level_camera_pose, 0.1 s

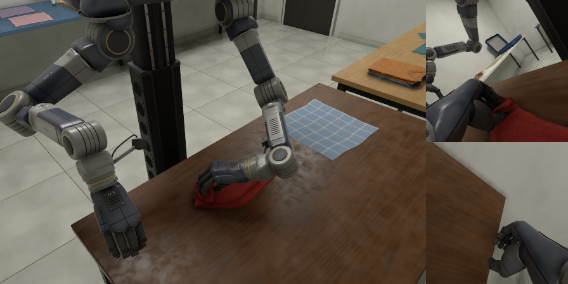R -182 583 441, 0 100 0, 59 0 -80, 28, tips 15 25 124, 21 69 125, 4 68 125, -12 69 122, -28 71 109. L -18 670 689, -48 88 7, 87 48 -11, 12, tips 15 -33 124, 21 -61 126, 4 -61 127, -13 -60 122, -29 -63 110. Base. Camera 835, -1 59 81, 100 1 0
R455646360500600500559500420028t500500500i500500500m500500500r500500500l500500500 L495667422452588507587548489012t500500500i500500500m500500500r500500500l500500500 B500500500

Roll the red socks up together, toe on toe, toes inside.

R454646360500600500559500420028l499500500 L498666422466594505593534488025t500506500i500494499m500494498r500495500l501495500
